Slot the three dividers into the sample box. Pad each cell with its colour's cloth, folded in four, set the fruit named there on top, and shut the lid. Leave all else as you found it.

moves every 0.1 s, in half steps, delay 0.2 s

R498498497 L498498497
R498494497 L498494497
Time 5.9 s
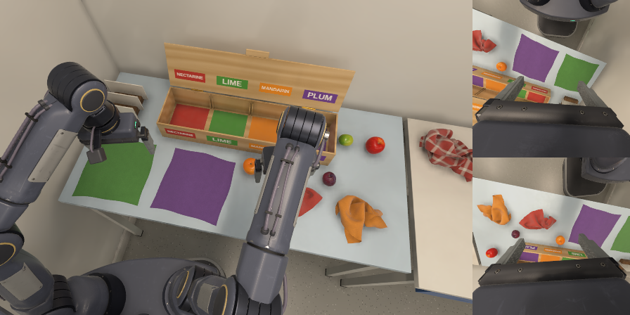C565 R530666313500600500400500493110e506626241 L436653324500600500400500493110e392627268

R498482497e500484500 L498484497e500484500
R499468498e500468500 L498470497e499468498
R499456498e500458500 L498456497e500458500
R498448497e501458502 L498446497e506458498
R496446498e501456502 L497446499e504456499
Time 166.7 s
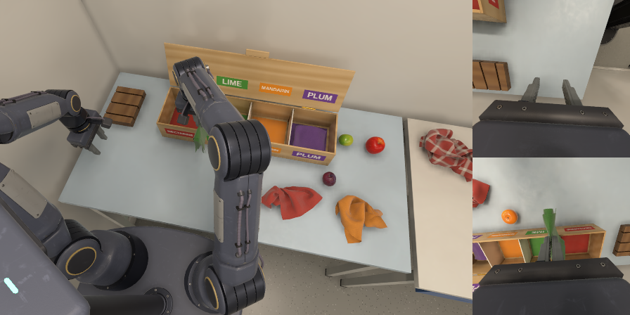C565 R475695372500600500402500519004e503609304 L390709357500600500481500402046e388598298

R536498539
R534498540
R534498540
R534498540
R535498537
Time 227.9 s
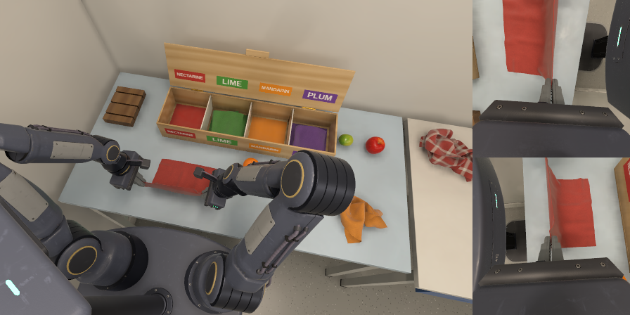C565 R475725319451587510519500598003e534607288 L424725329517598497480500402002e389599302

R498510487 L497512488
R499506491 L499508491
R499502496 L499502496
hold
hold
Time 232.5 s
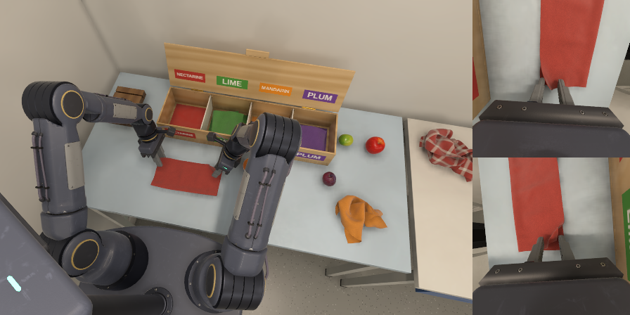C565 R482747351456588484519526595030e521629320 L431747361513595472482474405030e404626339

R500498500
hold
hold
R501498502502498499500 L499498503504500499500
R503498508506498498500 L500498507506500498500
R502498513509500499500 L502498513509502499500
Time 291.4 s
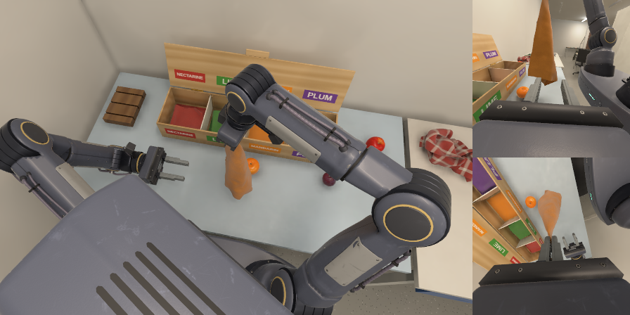C565 R499658334485599507456500410002e567604277 L463704333598500481481500402040e388632316

R501498497500464500500
R501498497500464500500
R501498497500462500500
R501498494500462500500
R502498496500462500500
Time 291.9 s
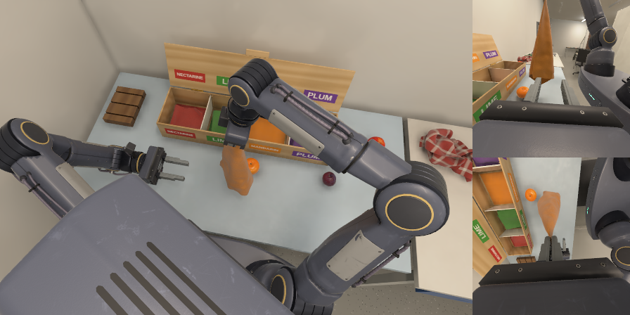C565 R499658333483599502488500401002e569606282 L463704333598500481481500402040e388632317

R502498496500464500500
R502498496500466500500
R501498494500466500500
R501498494500466500500
R502498496500466500500
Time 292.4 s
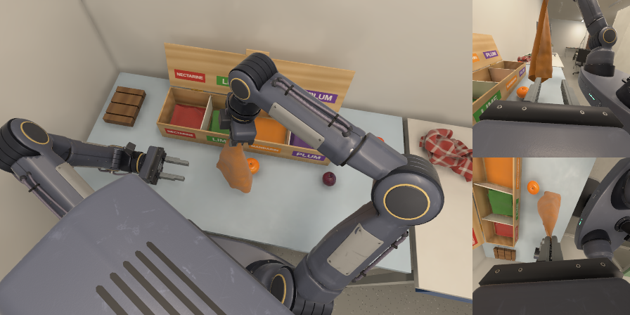C565 R499658333484599496522500402002e569609286 L463704333598500481481500402040e388632317

R502498496501468502500
R502498496500472500500
R502498496500474500500
R501498497500476500500
R501500497500478500500
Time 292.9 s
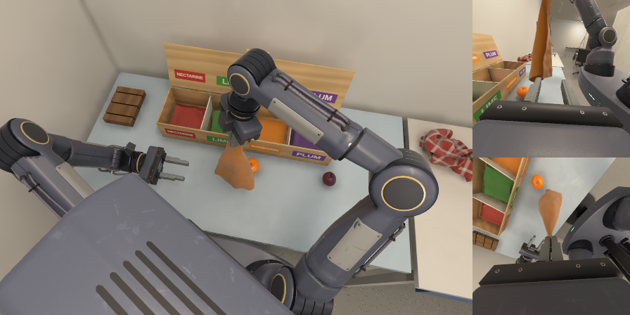C565 R499657332485599491549500413002e569611290 L463704333598500481481500402040e388632316

R501498497500480500500
R502498496500482500500
R502498496500484500500
R502500496500486500500
R501498497500488500500e502510511
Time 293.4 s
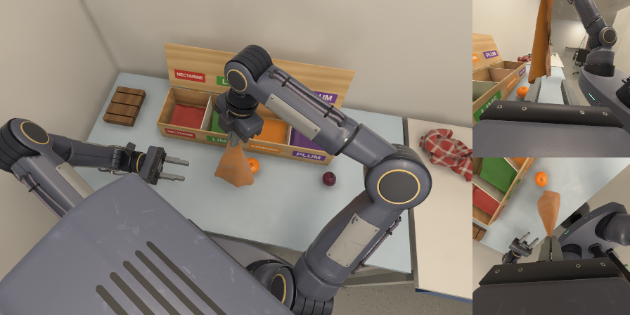C565 R499657332487598488565499424002e569613293 L463704333598500481481500402040e388632316

hold
hold
hold
hold
hold
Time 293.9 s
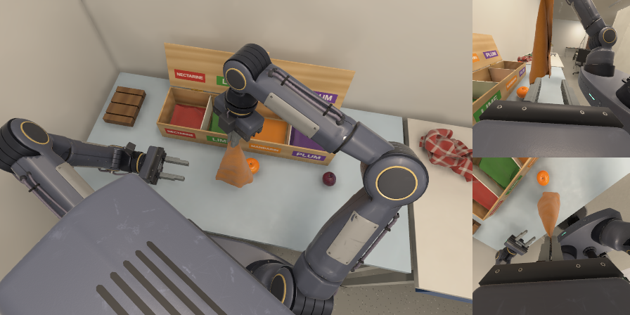C565 R499657332488598487570499428002e569614294 L463704333598500481481500402040e388632316

hold
hold
hold
hold
hold
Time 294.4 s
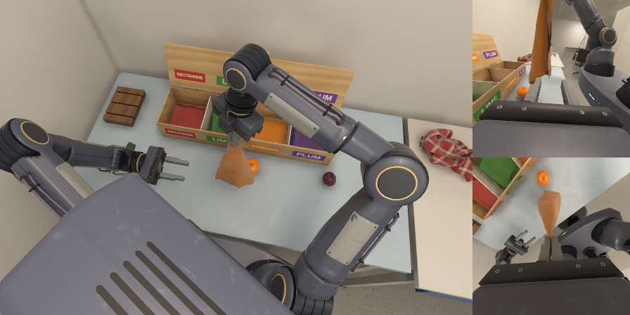C565 R499657332488598487569499428002e569614294 L463704333598500481481500402040e388632316

hold
hold
hold
hold
hold
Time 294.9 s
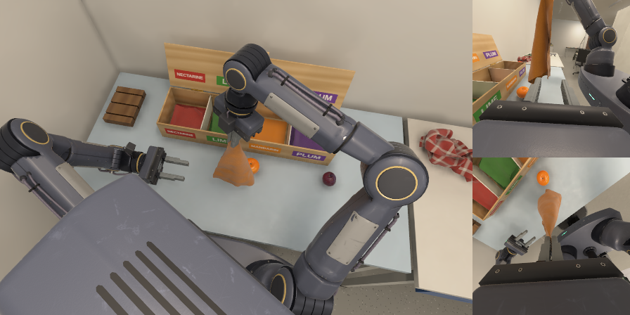C565 R499657332488598487569499428002e569614294 L463704333598500481481500402040e388632316

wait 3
L511502498500500500490
L521506498
R503500498 L531508496
L538510496
L541510496
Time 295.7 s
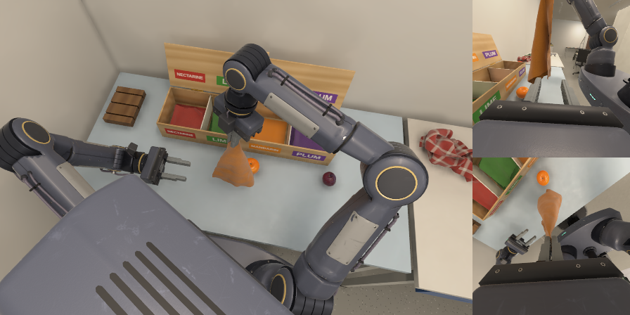C565 R499657332488598487570499428002e569614294 L466705333598500481481500402031e389634318

R501498497 L541510496
L542508494
L540506492
L542504491
L541504489
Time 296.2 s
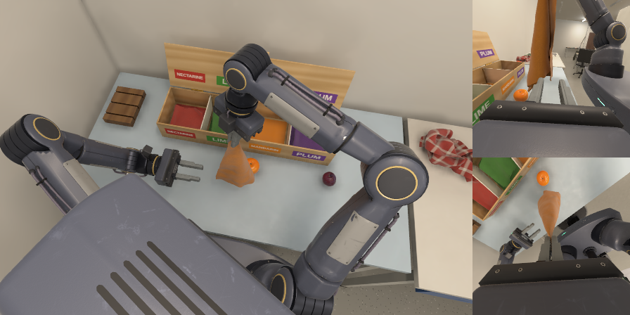C565 R499657332488598487570499428002e569614294 L477707332598500481481500402030e392637323

L541504489
L539502490
L533502492
L524500493
L514500495
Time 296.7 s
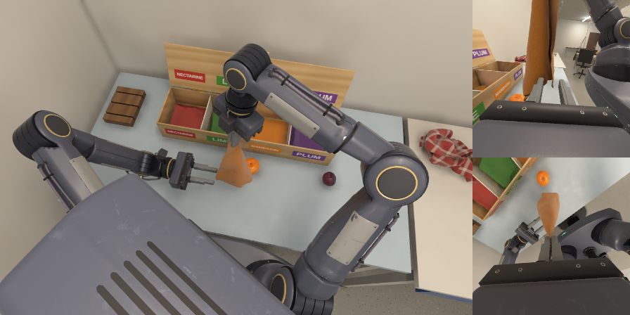C565 R499657332488598487570499428002e569614294 L487709330598500481481500402030e395640328

L505498497
hold
hold
hold
hold
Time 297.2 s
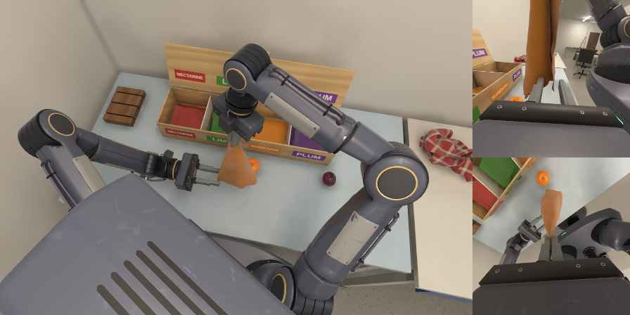C565 R499657332488598487570499428002e569614294 L490709330598500481481500402030e395641328

L502498499
L504498499
hold
hold
hold
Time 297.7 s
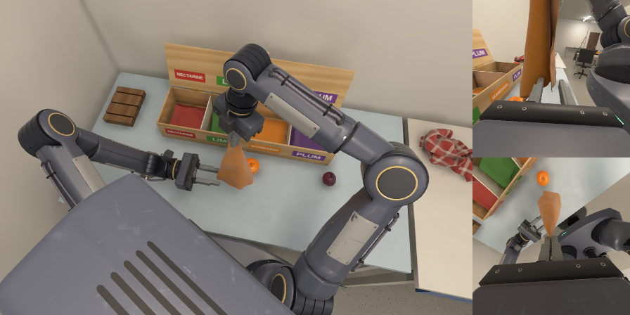C565 R499657332488598487570499428002e569614294 L490709330598500481481500402030e395641328

hold
hold
hold
hold
hold
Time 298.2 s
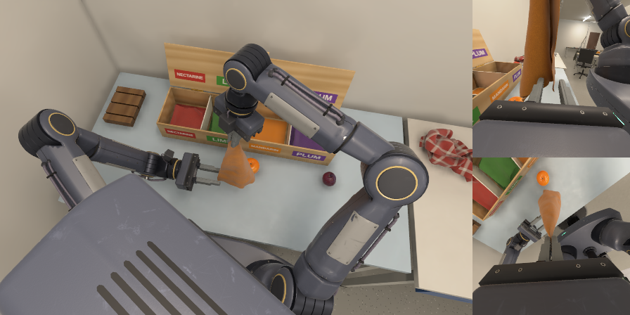C565 R499657332488598487570499428002e569614294 L490709330598500481481500402030e395641328

hold
hold
hold
hold
hold
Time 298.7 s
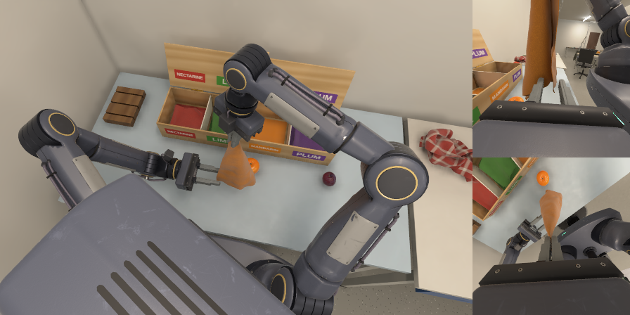C565 R499657332488598487570499428002e569614294 L490709330598500481481500402030e395641328

hold
hold
hold
hold
hold
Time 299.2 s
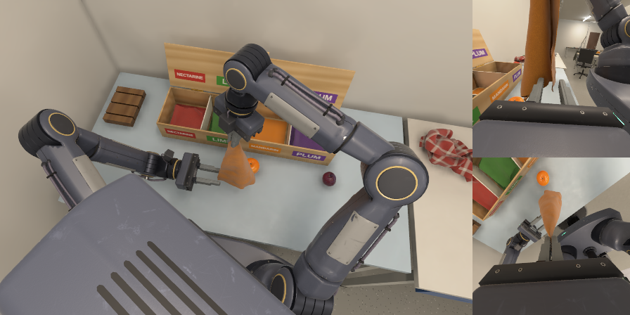C565 R499657332488598487570499428002e569614294 L490709330598500481481500402030e395641328

hold
hold
L501500497500500500470
hold
hold
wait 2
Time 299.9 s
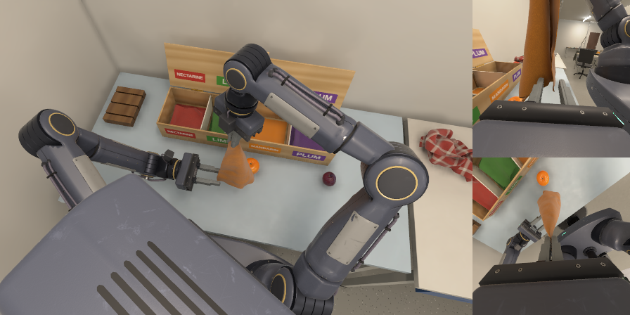C565 R499657332488598487570499428002e569614294 L490709330598500481481500402030e395641329

hold
hold
hold
hold
L501498497
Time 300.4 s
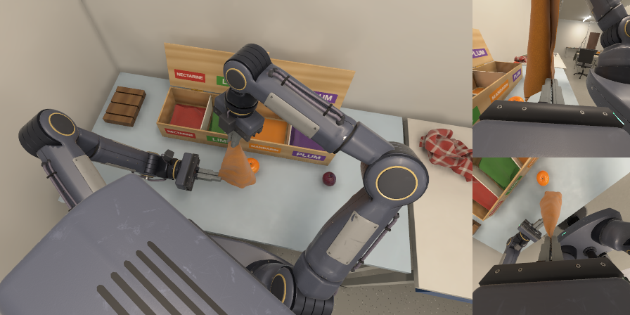C565 R499657332488598487570499428002e569614294 L490709330598500481481500402002e395641329

hold
hold
hold
hold
hold
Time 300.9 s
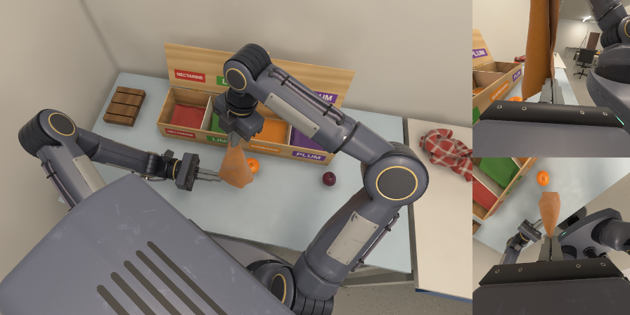C565 R499657332488598487570499428002e569614294 L490709330598500481481500402002e395641328

hold
hold
hold
hold
hold
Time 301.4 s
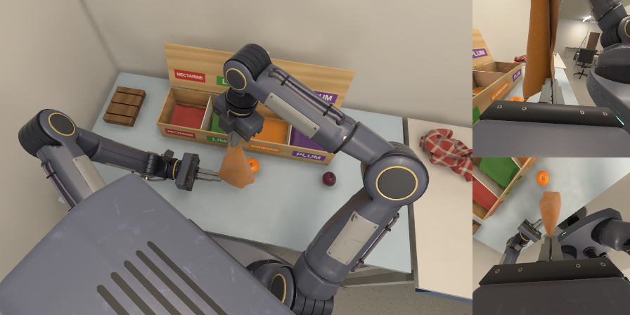C565 R499657332488598487570499428002e569614294 L490709330598500481481500402002e395641328

hold
hold
hold
hold
hold
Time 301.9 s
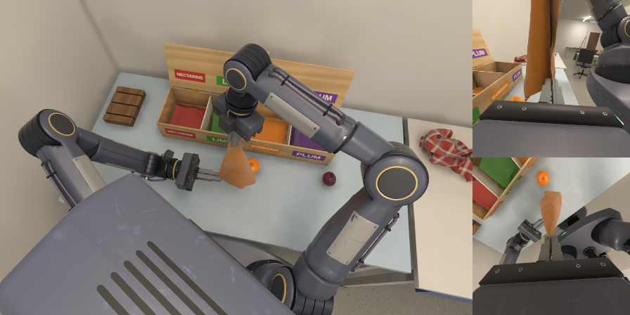C565 R499657332488598487570499428002e569614294 L490709330598500481481500402002e395641328

hold
hold
hold
hold
hold
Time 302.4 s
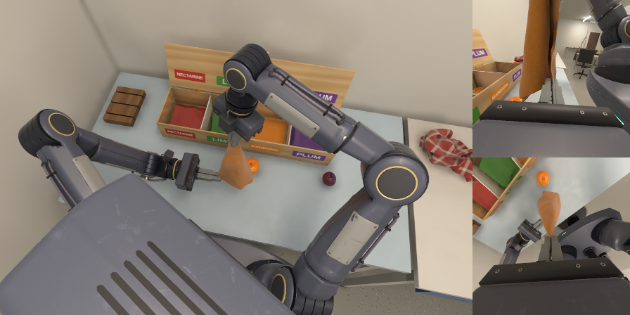C565 R499657332488598487570499428002e569614294 L490709330598500481481500402002e395641328

hold
hold
hold
hold
hold
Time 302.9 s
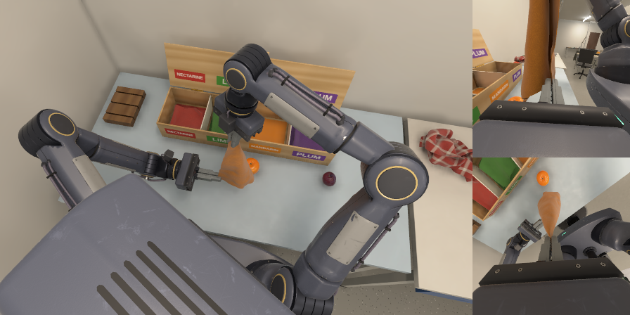C565 R499657332488598487570499428002e569614294 L490709330598500481481500402002e395641328

hold
hold
hold
hold
hold
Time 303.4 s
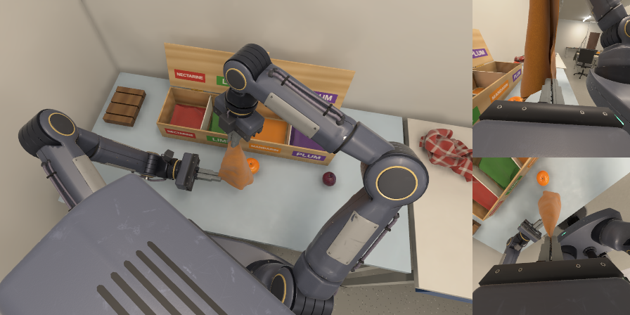C565 R499657332488598487570499428002e569614294 L490709330598500481481500402002e395641328

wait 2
R499502498501502502500 L493498500501500504500
R496504498501506504500 L482498502502500511500
R493504497499508506500 L471498503503500515500
R492506498499510506500 L465496505504500517500
R492510498497514507500 L458496506503500519500
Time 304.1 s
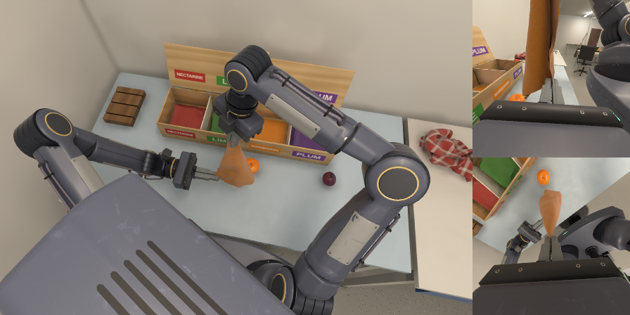C565 R498658332485598488567501426002e570614294 L486709330598506481481500402002e395636325

R490512500498516508500 L452494508504502524500
R487512499498516508500 L451490509505502525500
R487512499498518511500 L449488510506500527500
R487512499498518511500 L446488510506500527500
R487512499497518509500 L448486509506500527500
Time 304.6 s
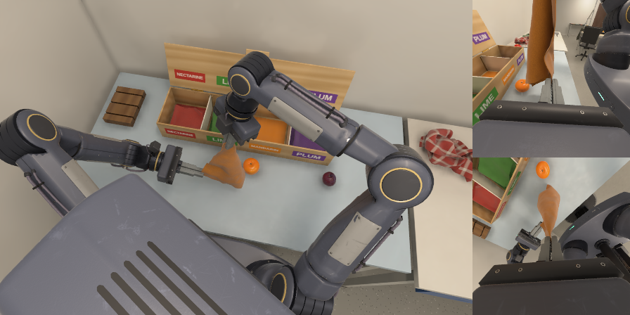C565 R495662333476596488555504417002e572614293 L473707333594528482481500402002e398621314

R486512500497518509500 L451484509505500528500
R486514500498518511500 L451484509505500528500
R487512499500518510500 L453484510505502528500
R486512500500520510500 L453482510506500530500
R486512500497518509500 L455480509506500527500
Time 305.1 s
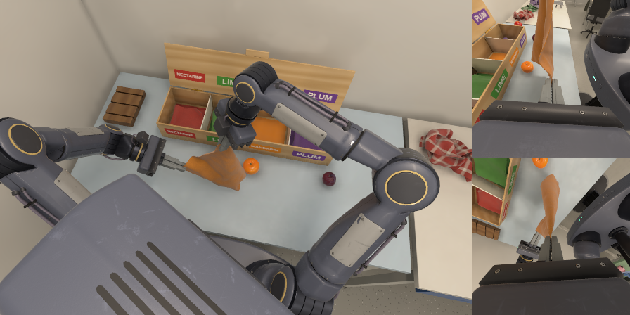C565 R491665333466594491540506409002e574615292 L459703336584552484481500402002e403609300

R487514499497518509500 L455478509506500527500
R487514499497518509500 L456478510505500528500
R487512499498518511500 L460476508505500528500
R486512500498518511500 L462476509506502527500
R486514500498520511500 L462474509507502529500
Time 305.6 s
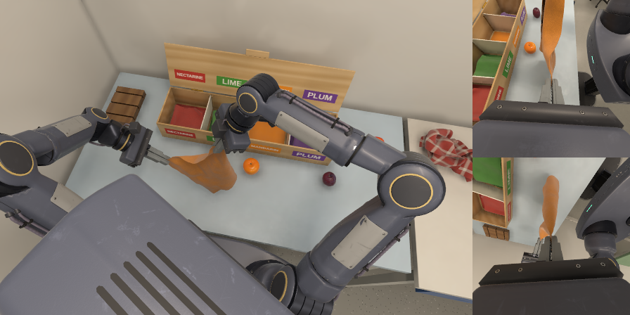C565 R488669334458590494525506403002e575615290 L448698339569571487482500402002e406603291

R487512499498518508500 L462474509505500528500
R487512499498518508500 L463472506505500528500
R486512500497518509500 L466472506506500530500
R486514500498518511500 L468472507506500527500
R487514499498518511500 L470468509506500527500
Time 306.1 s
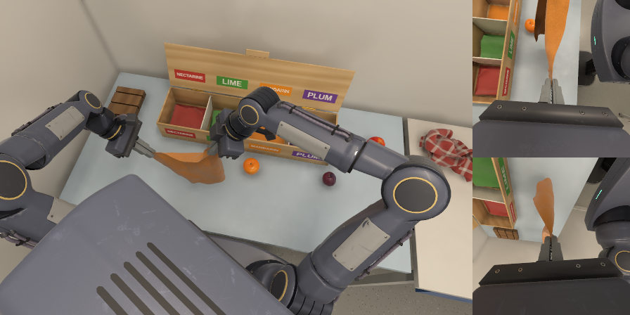C565 R483673334448586501506505400002e577614288 L437691342546589491481500402002e410599279

R487512499497520509500e505502497 L471468507505500528500
R487512499498518508500 L475470505505500528500
R487512499498516508500 L479472505505500525500
R490508500498514508500 L482474502505502521500
R492508498497512507500 L485476503503502519500
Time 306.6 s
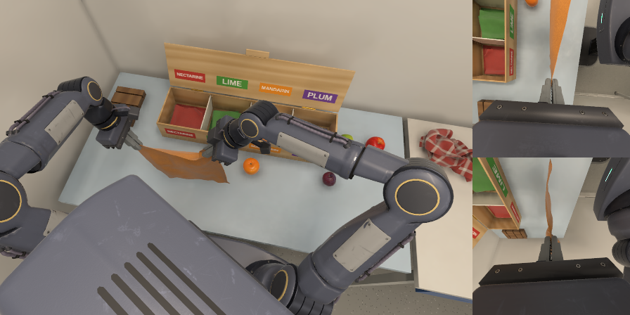C565 R480677335442581508489502401002e577614287 L430683344523597496481500402002e411598273

R493506500499510506500 L489482502503500515500
R494504499499508503500 L494486502502500511500
L497490499502500506500
hold
hold
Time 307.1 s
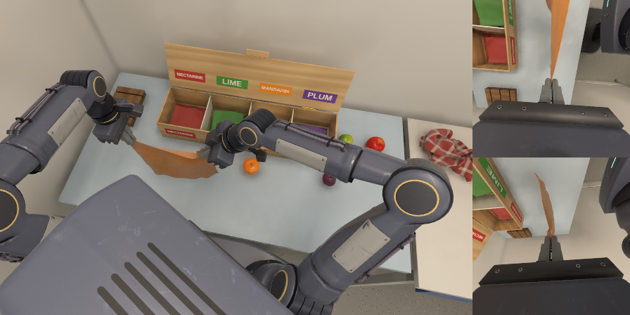C565 R478678335440579512481500402002e577613287 L427679345510599498481500402002e411597272

hold
hold
hold
hold
hold
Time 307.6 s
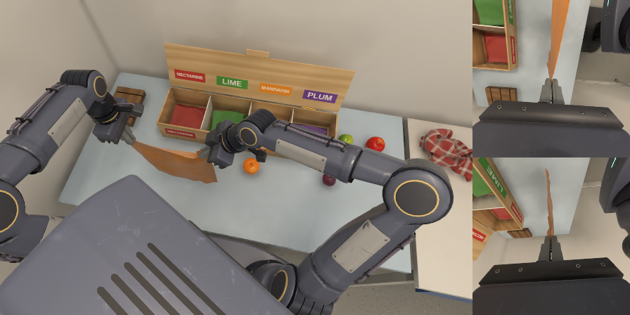C565 R478678335440579512481500402002e577613287 L427679345510599498481500402002e411597272

hold
hold
hold
hold
hold
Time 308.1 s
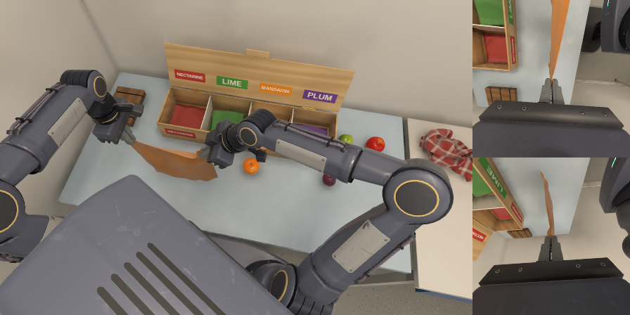C565 R478678335440579512481500402002e577613287 L427679345510599498481500402002e411597272

hold
hold
hold
hold
hold
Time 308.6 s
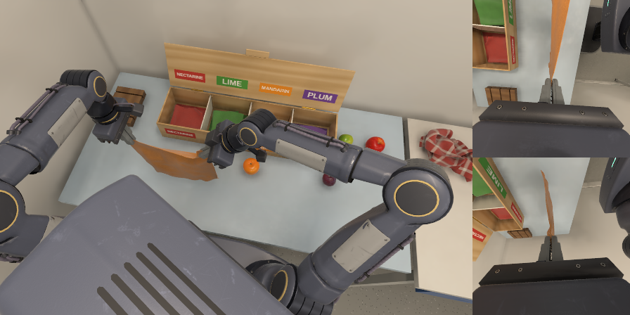C565 R478678335440579512481500402002e577613287 L427679345510599498481500402002e411597272

hold
hold
hold
hold
hold
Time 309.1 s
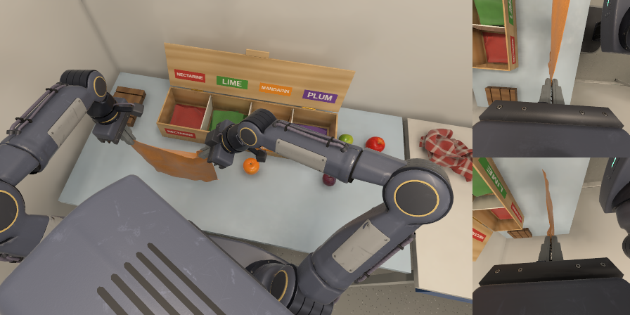C565 R478678335440579512481500402002e577613287 L427679345510599498481500402002e411597272

hold
hold
hold
hold
hold
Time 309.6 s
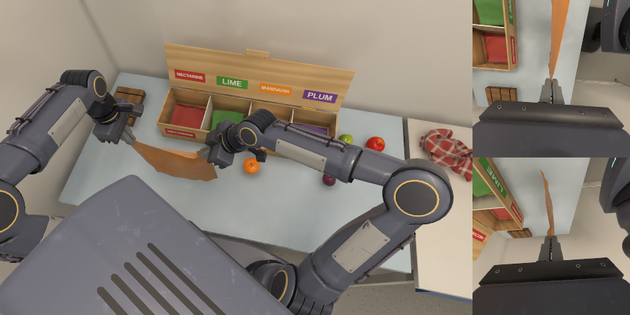C565 R478678335440579512481500402002e577613287 L427679345510599498481500402002e411597272

R501500502 L498498501
R501500504 L499498506
R501500509 L498500508
R501500512 L500500510
R499500513 L499500513
R499500513 L500500514
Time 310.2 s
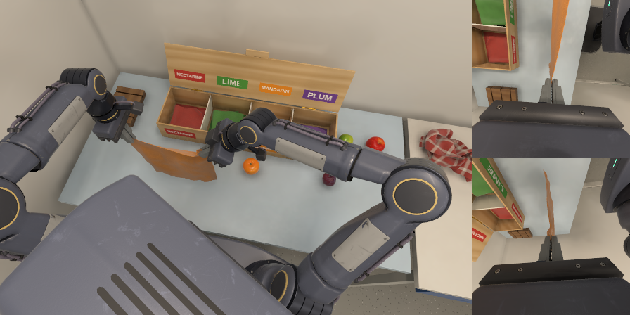C565 R478679337440579512481500402002e577614288 L427679347511599498481500402002e411598274

R501500516 L498500516
R501500519 L498502518
R499502520 L497502521
R500502522 L498502523
R500502522 L497502521
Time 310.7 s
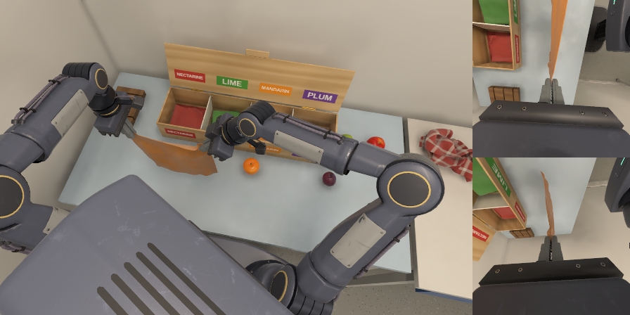C565 R477679342439579512481500402002e576616292 L426679352511599498481500402002e411598279

R501502523 L498502523
R500504522 L498504523
R500504522 L498504523
R500504522 L497504521
R501504523500502500500 L498502523
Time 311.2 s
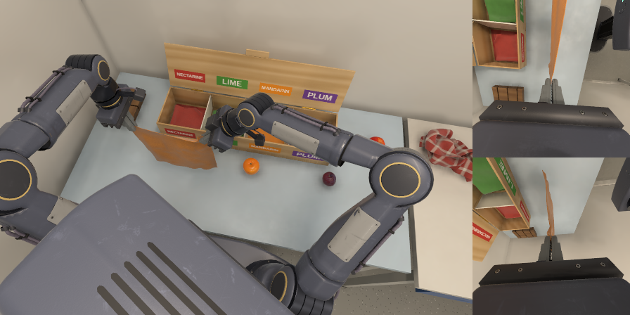C565 R477680348440579512481500402002e574619296 L426680358511599498481500402002e411600286

R501502523 L498504523
R498504523 L500504524
R500504524 L498504526
R501506526 L499504527
R500506529 L499506527
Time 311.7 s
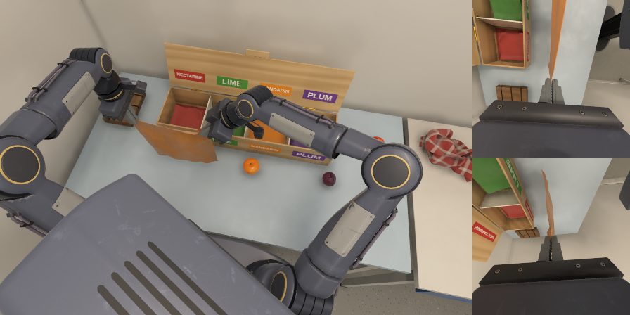C565 R477682355440579512481500402002e573622301 L425682365511599498481500402002e411602292

R500506529 L499508527
R501506526 L500508524
R500508522 L500508522
R501508516 L500508517
R502510513 L499510513
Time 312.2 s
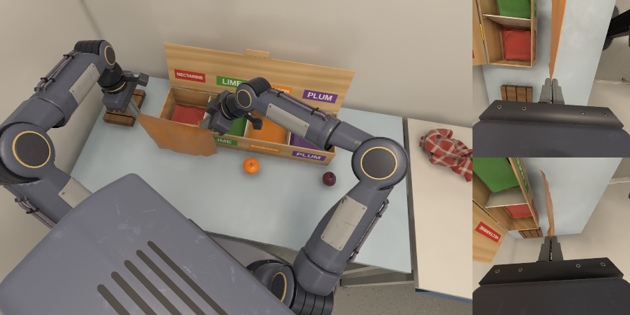C565 R476684363440579512481500402002e570626306 L425684373511599498481500402002e411604299

R502512506 L499512506
R500514500 L500514500
R500516493 L499516491
R500520486 L499520484
R499522481 L498520482
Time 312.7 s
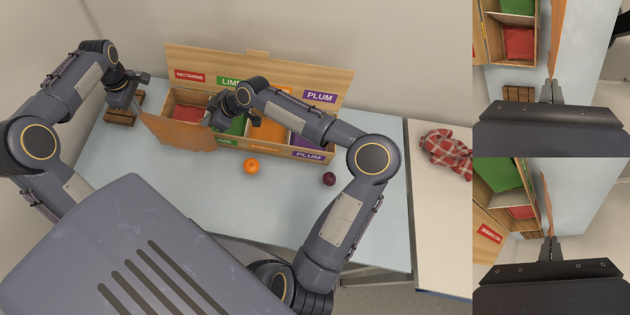C565 R476687366440579512481500402002e570627308 L425688376511599498481500402002e411606302

R499520481 L498520482
R499518481 L498518479
R498516479499500498500 L497516478
R497514478501500497500 L497512478
R498512475501500497500 L497510478
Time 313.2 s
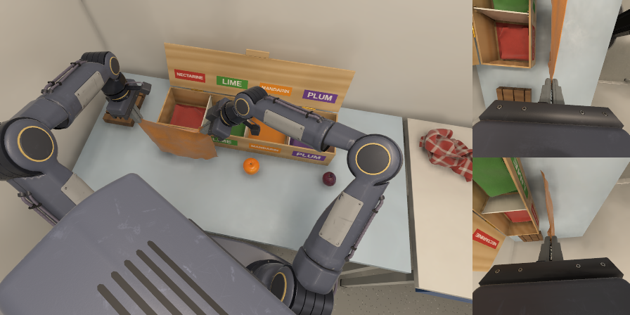C565 R475693362440579512481500402002e571627307 L424693371511599498481500402002e411605300

R498510475501500497500 L496510476
R498510475499500496500 L496510476
R498512475 L496510476
R497510478499500498500 L496510476
R498510475499500498500 L496510476
